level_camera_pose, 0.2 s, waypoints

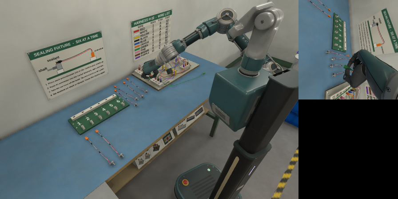R -7 629 935, -5 93 36, -99 1 -16, 0, tips 19 35 107, 19 55 108, 7 45 63, -10 43 56, -22 42 51. Base. Camera 1608, -1 65 76, 100 1 0
R498657484495593536401501484000t500500500i500500500m500500500r500500500l500500500 B500500500

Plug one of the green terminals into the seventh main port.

Rt502512494i502490494m500499501l501499501
